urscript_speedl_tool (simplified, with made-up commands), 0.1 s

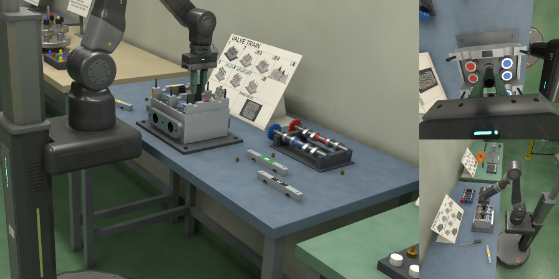R -10 523 1800, 0 100 0, -82 0 -57, 23. Base. Camera 695, 2 36 93, 100 -5 0

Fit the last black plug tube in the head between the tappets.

speedl(in_tool([0.000, 0.000, 0.020, 0.00, 0.00, 0.00]), a=5)
rq_move(255)
set_base([0.000, 0.000, 0.00])
